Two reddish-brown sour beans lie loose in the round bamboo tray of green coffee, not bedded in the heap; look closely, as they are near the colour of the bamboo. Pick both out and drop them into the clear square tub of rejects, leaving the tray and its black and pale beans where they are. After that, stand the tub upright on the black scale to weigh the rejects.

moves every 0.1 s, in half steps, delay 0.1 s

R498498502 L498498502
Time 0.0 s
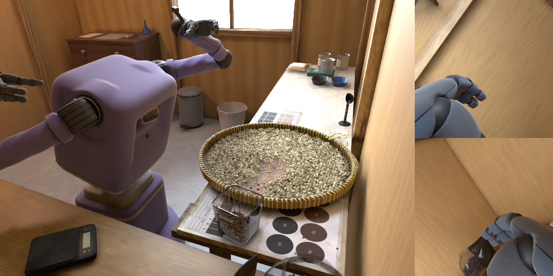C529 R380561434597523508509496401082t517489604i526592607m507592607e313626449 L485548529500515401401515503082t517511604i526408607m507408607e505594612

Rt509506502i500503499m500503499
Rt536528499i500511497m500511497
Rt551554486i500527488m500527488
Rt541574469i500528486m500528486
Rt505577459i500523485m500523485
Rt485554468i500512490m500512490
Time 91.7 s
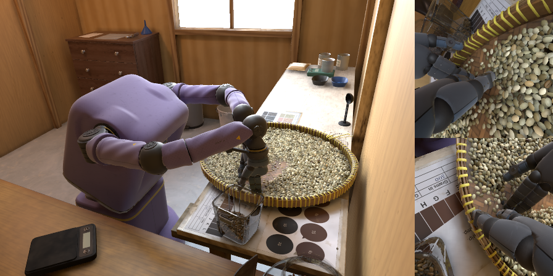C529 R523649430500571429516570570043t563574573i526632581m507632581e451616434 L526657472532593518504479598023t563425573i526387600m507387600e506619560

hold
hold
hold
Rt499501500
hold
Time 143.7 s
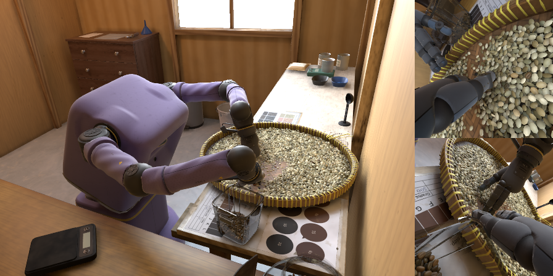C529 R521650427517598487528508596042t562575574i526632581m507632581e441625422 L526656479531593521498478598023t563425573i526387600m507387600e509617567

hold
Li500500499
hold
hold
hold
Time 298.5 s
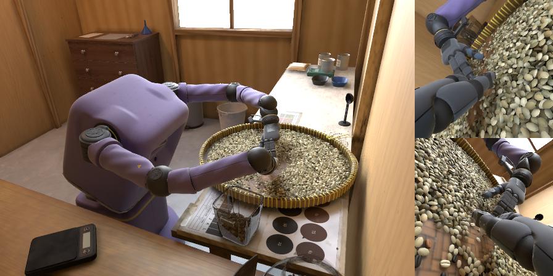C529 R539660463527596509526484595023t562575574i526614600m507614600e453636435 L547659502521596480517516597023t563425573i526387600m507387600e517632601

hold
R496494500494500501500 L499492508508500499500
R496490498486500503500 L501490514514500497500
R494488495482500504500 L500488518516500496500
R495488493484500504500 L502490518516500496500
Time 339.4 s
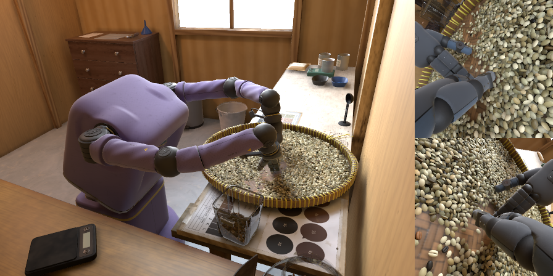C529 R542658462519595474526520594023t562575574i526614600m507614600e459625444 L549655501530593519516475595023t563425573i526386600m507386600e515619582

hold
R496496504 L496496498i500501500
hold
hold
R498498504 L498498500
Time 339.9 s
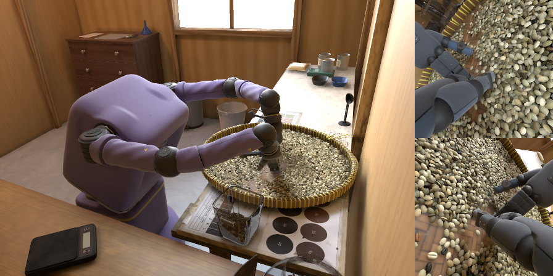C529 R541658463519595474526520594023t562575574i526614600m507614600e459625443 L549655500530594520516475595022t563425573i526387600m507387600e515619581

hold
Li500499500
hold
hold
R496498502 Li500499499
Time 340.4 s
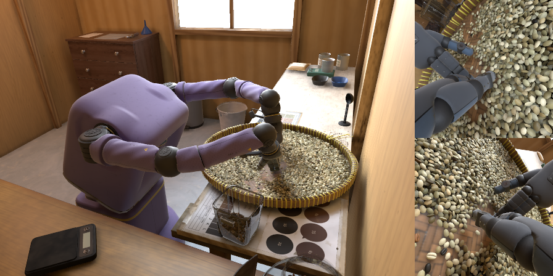C529 R542658463519595474526520594023t562575574i526613600m507613600e459625444 L549655500530593520516475595022t563425573i526387600m507387600e515619581

hold
hold
hold
hold
Li500498499
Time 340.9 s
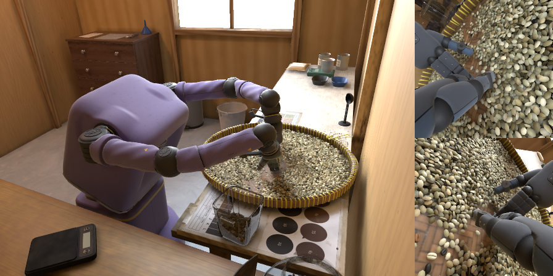C529 R541658463519595474526520594023t562575574i526613600m507613600e459626444 L549655500530594519516475595022t563425573i526387600m507387600e515619581

hold
hold
Li500498498
hold
hold
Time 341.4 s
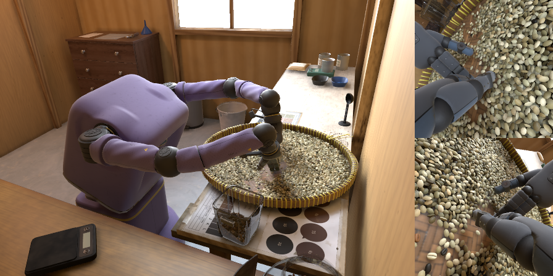C529 R541658463519595474526520594023t562575574i526613600m507613600e459626444 L549655500530593519516475595022t563425573i526387600m507387600e515619581

hold
hold
hold
hold
hold
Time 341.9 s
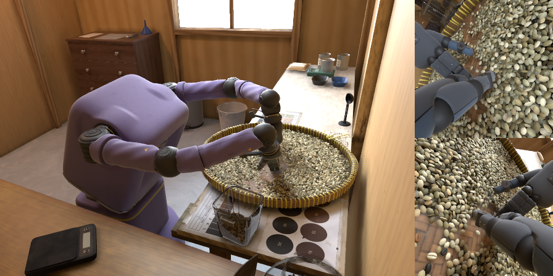C529 R541658463519595474526520594023t562575574i526613600m507613600e459625444 L549655500530593520516475595022t563425573i526387600m507387600e515619581

hold
hold
hold
hold
hold
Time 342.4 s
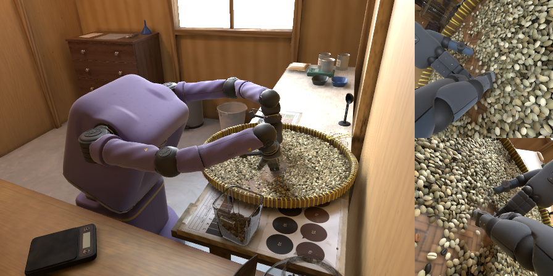C529 R541658463519595474526520594023t562575574i526613600m507613600e459625444 L549655500530593520516475595022t563425573i526387600m507387600e515619581

hold
Li500497498
hold
hold
hold
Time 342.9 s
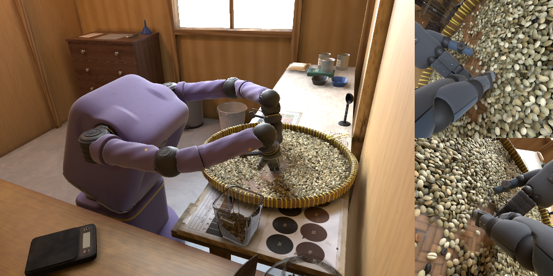C529 R541658463519595474526520594022t562575574i526613600m507613600e459625444 L549655500530593520516475595023t563425573i526387600m507387600e515619581

hold
hold
hold
hold
hold
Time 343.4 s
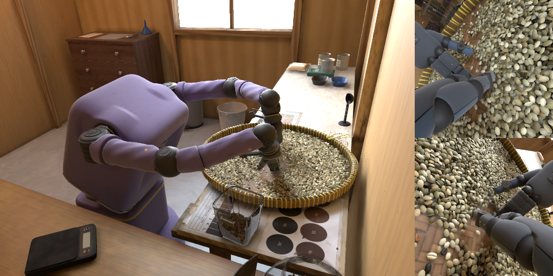C529 R541658463519595474526520594022t562575574i526613600m507613600e459625444 L549655500530593520516475595023t563425573i526387600m507387600e515619581

hold
Ri500502499
hold
Ri500502498
hold
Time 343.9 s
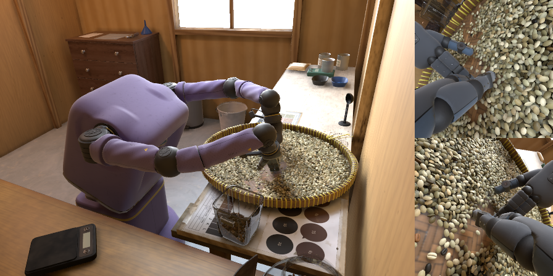C529 R541658463519595474526520594022t562575574i526613600m507613600e459625444 L549655500530593520516475595023t563425573i526387600m507387600e515619581

Li500498499
hold
hold
hold
hold
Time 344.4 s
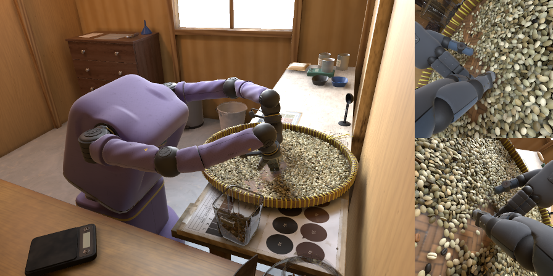C529 R541658463519595474526521594022t562575574i526613600m507613600e459625444 L549655500530593520516475595023t563425573i526387600m507387600e515619581

hold
Li500498498
Ri500503498
hold
hold
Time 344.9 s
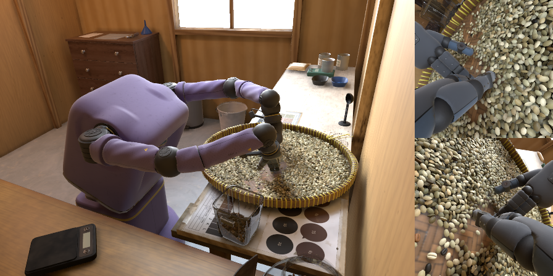C529 R541658463519595474526521594022t562575574i526613600m507613600e459625444 L549655500530593520516475595023t563425573i526387600m507387600e515619581

hold
hold
hold
hold
hold
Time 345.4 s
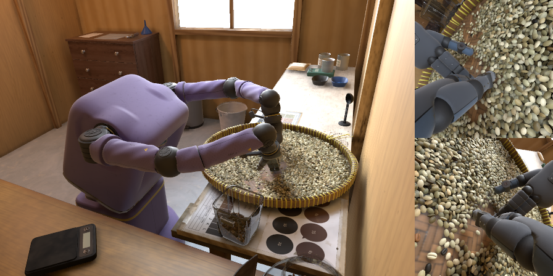C529 R541658463519595474526521594023t562575574i526614600m507614600e459625444 L549655500530593520516475595023t563425573i526387600m507387600e515619581

hold
hold
hold
hold
hold
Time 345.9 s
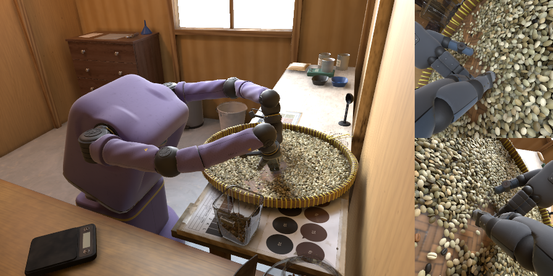C529 R541658463519595474526521594023t562575574i526614600m507614600e459625444 L549655500530593520516475595023t563425573i526387600m507387600e515619581

Ri500502498
hold
hold
hold
hold
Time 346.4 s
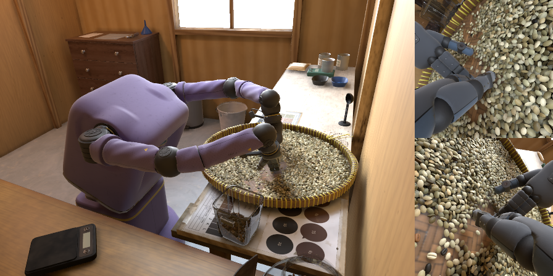C529 R541658463519595474526521594023t562575574i526613600m507613600e459625444 L549655500530593520516475595023t563425573i526387600m507387600e515619581

hold
hold
Ri500502499
Li500498499
hold
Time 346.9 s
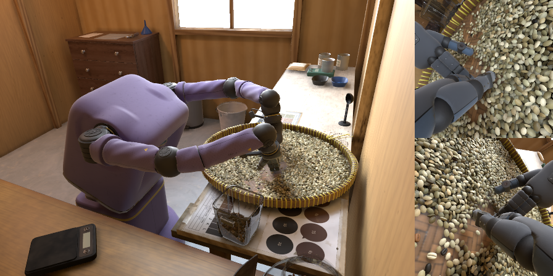C529 R541658463519595474526521594023t562575574i526613600m507613600e459625444 L549655500530593520516475595023t563425573i526387600m507387600e515619581

hold
hold
hold
Ri500502498
hold
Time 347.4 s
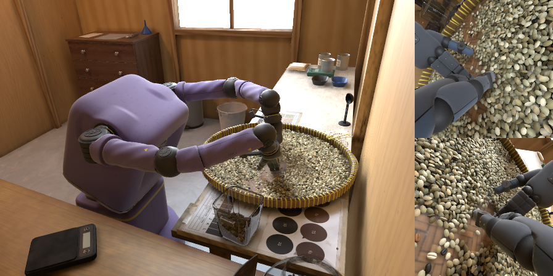C529 R541658463519595474526521594023t562575574i526613600m507613600e459625444 L549655500530593520516475595023t563425573i526387600m507387600e515619581

hold
hold
hold
hold
hold
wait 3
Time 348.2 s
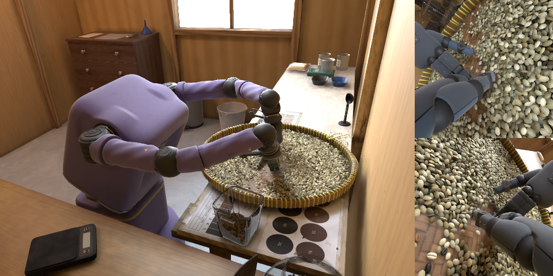C529 R541658463519595474526521594023t562575574i526613600m507613600e459625444 L549655500530593520516475595023t563425573i526387600m507387600e515619581

Li500498498
hold
hold
hold
hold
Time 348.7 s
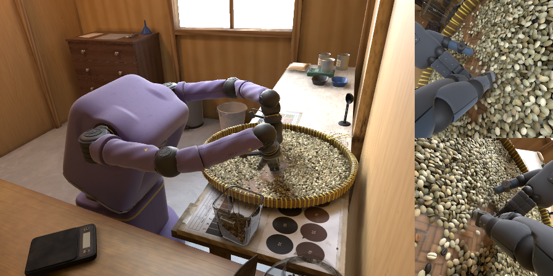C529 R542658463519595474526521594023t562575574i526613600m507613600e459625444 L549655500530593520516475595023t563425573i526387600m507387600e515619581

hold
hold
hold
hold
hold
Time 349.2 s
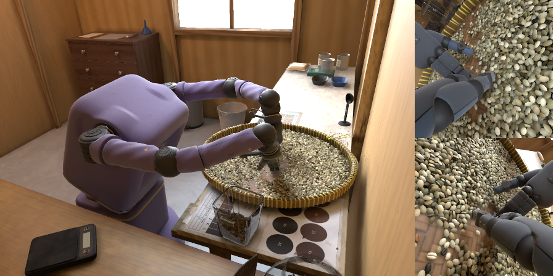C529 R541658463519595474526521594023t562575574i526613600m507613600e459625444 L549655500530593520516475595023t563425573i526387600m507387600e515619581

Li500498499
hold
hold
hold
hold
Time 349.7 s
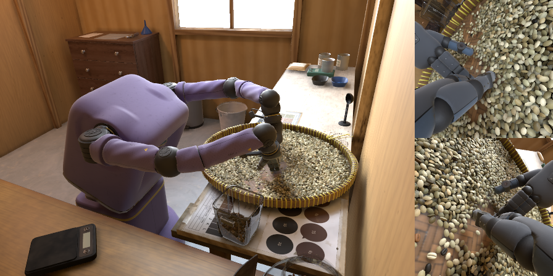C529 R541658463519595474526521594023t562575574i526613600m507613600e459625444 L549655500530593520516475595023t563425573i526387600m507387600e515619581

hold
hold
hold
hold
hold
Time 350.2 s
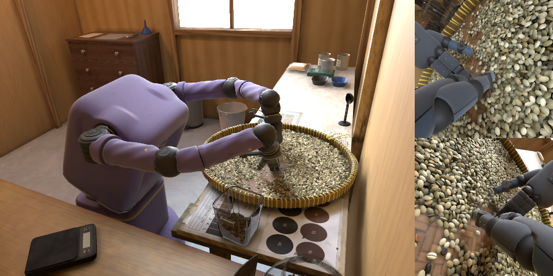C529 R541658463519595474526521594023t562575574i526613600m507613600e459625444 L549655500530593520516475595023t563425573i526387600m507387600e515619581

hold
hold
L496496500i500499498
L496496498
L496498498
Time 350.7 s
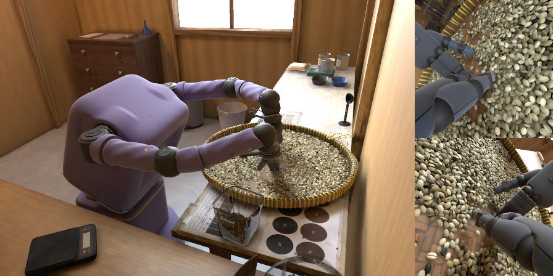C529 R541658463519595474526521594023t562575574i526613600m507613600e459625444 L549655500530593520516475595023t563425573i526387600m507387600e515619581

Li500498498
hold
Li500497498
hold
hold
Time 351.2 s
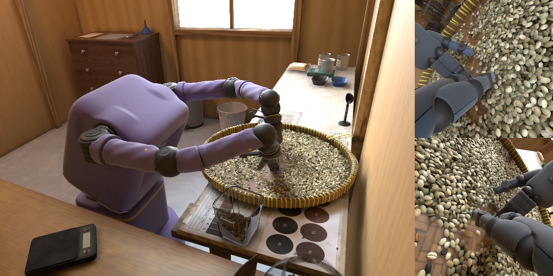C529 R541658463519595474526521594023t562575574i526613600m507613600e459625444 L549655500530593520516475595022t563425573i526388600m507388600e515619580

Li500497498
hold
hold
hold
hold
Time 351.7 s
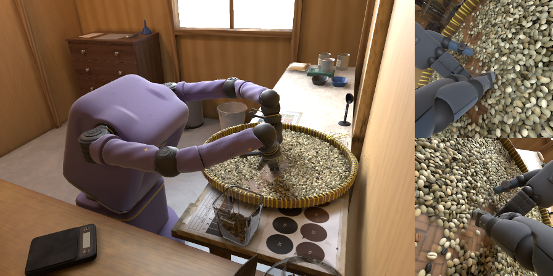C529 R541658463519595474526521594022t562575574i526613600m507613600e459625444 L549655500530593520516475595022t563425573i526387600m507387600e515619580

Li500496498
hold
Li500496497
Ri500503498
hold
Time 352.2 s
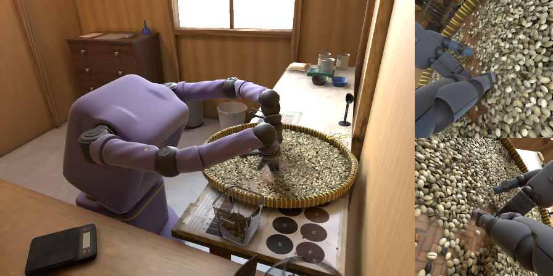C529 R541658463519595474526521594022t562575574i526613600m507613600e459625444 L549655500530593519516475595022t563425573i526387601m507387601e515619580

hold
hold
Li500496497
hold
hold
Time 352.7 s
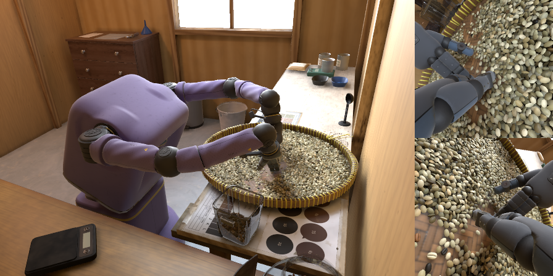C529 R541658463519595474526521594022t562575574i526613600m507613600e459625444 L549655500530593520516475595022t563425573i526387600m507387600e515619580

hold
hold
Ri500504497
hold
hold
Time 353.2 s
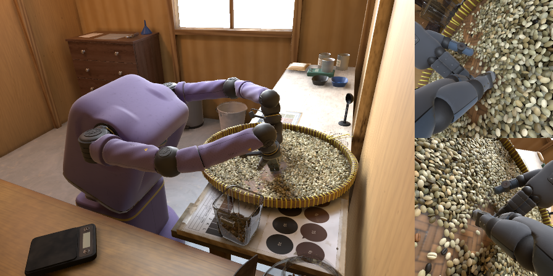C529 R541658463519595474526521594022t562575574i526613600m507613600e459625444 L549655500530593520516475595022t563425573i526387600m507387600e515619580

hold
hold
Li500496496
hold
Li500495496
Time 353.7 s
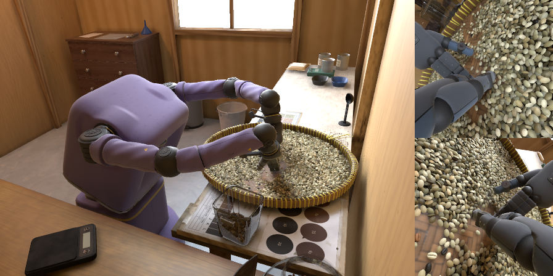C529 R541658463519595474526521594022t562575574i526613600m507613600e459625444 L549655500530593520516475595022t563425573i526387600m507387600e515619580

hold
hold
hold
hold
Ri500505496 Li500496497
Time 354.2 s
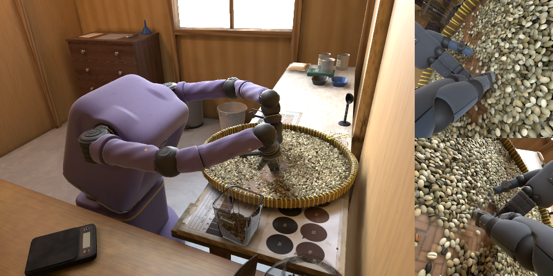C529 R541658463519595474526521594022t562575574i526613600m507613600e459625444 L549656500530593520516475595023t563425573i526387599m507387599e515619580

hold
hold
hold
hold
hold
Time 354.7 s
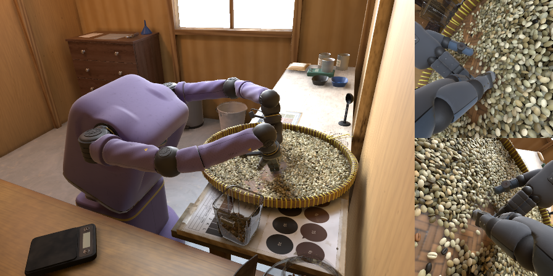C529 R541658463519595474526521594022t562575574i526613600m507613600e459625444 L549656500530593520516475595023t563425573i526387600m507387600e515619580

hold
hold
hold
hold
hold
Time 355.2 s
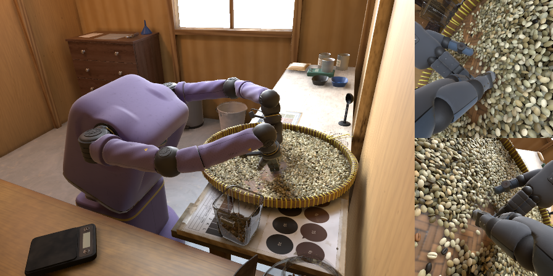C529 R541658463519595474526521594022t562575574i526613600m507613600e459625444 L549656500530593520516475595023t563425573i526387600m507387600e515619580

Ri500505496
hold
hold
hold
hold
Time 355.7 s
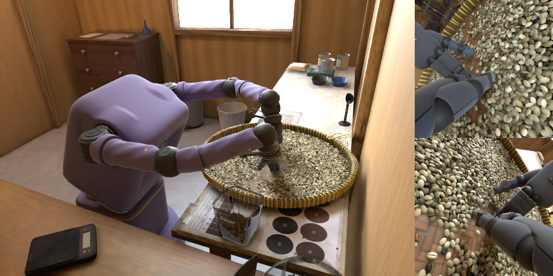C529 R541658463519595474526521594023t562575574i526613600m507613600e459625444 L549656500530593520516475595023t563425573i526387600m507387600e515619580

hold
hold
hold
R496496504502500500500 L498498500498502502500e499500494
R496496502504500498500 L498498500496502502500i500496498
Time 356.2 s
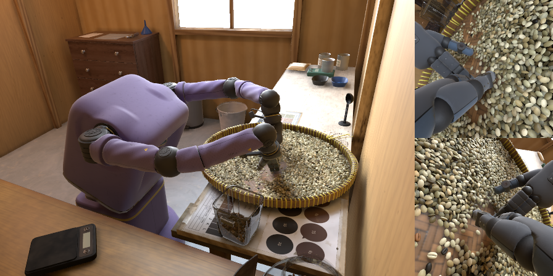C529 R541658463519595474526521594023t562575574i526613600m507613600e459625444 L549656500530593520516475595023t563425573i526387600m507387600e515619580

R498496502504500498500i500506496 L498498502494500501500
R496498500504500498500i500504497 L496498502492500501500
R496498502504500498500 L498498504492500501500
R496496500504500498500i500501499m500498501 L498498504492500501500i500498498
R496496500504500498500 L498498504492500501500
